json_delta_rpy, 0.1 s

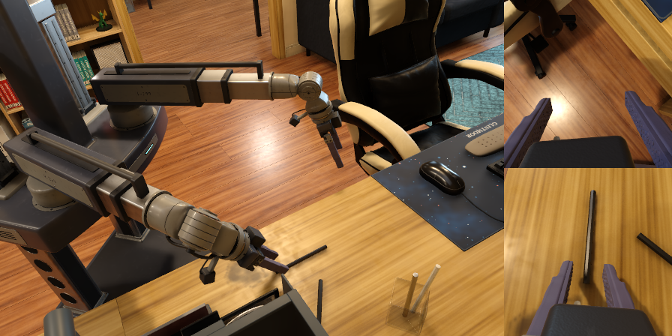R 616 -203 39, 41 41 -81, 71 -71 0, 32. L 689 227 9, 34 3 -94, 17 -99 3, 80. Camera 793 -670 721, -31 71 -64, 95 30 -12

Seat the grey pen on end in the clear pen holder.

{"right": {"position": {"x": -0.3, "y": 1.0, "z": -3.8}, "rotation": {"roll": -1.3, "pitch": 1.0, "yaw": 0.0}}}
